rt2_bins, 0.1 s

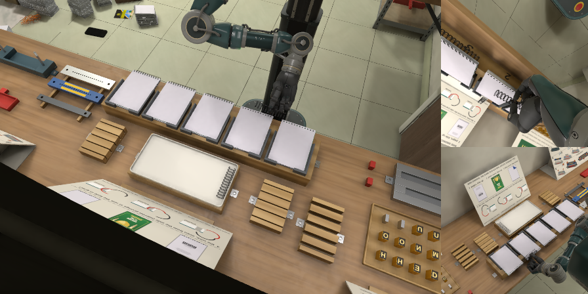R 373 26 91, 100 0 3, 3 -1 -100, 2, tips 17 34 106, 18 58 108, 7 43 69, -10 41 61, -21 40 55. Base. Camera 935 82 817, -46 -18 -87, -38 93 1

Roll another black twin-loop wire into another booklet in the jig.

0 127 121 128 127 146 128 255 128 128 128 128 128 128 128 128 128 128 128 128 128 128 128 128 128 128
